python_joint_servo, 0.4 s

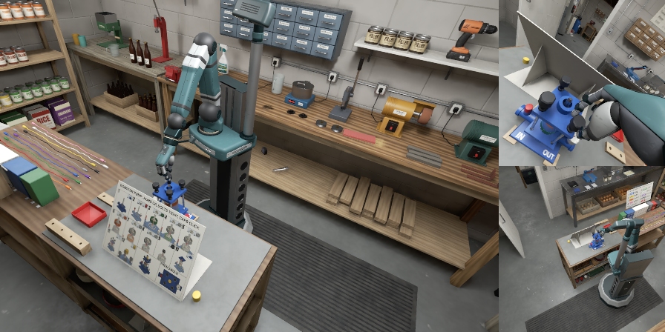R joints -23 1 141 0 12, 429 181 237, -3 13 -99, 97 23 0, 2, tips 1 35 124, 29 60 125, 6 45 69. Torso joints 675. Base. Camera 857 1003 1008, -60 -52 -61, -70 70 9
arm.servo_j([-0.403, 0.026, 2.463, -0.008, 0.213])
arm.gripper.move(0.002)
arm.move_thumb(0.001, 0.035, 0.124)
arm.move_index(0.029, 0.060, 0.125)
arm.move_middle(0.006, 0.045, 0.069)
torso.move(0.675)
base.move(0.000, 0.000, 0.000)

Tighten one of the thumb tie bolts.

arm.servo_j([-0.402, 0.025, 2.464, -0.008, 0.213])
arm.gripper.move(0.000)
arm.move_thumb(0.013, 0.041, 0.122)
arm.move_index(0.021, 0.053, 0.122)
arm.move_middle(0.007, 0.045, 0.069)
